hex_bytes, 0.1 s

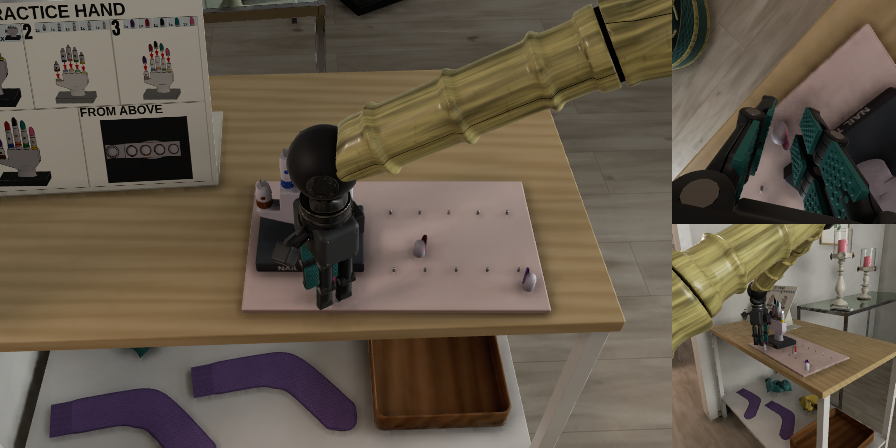R -17 813 620, 0 100 1, -49 -1 87, 27. Camera 869, 0 74 67, 100 1 0

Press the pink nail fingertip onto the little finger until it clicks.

805801833800800800C1D
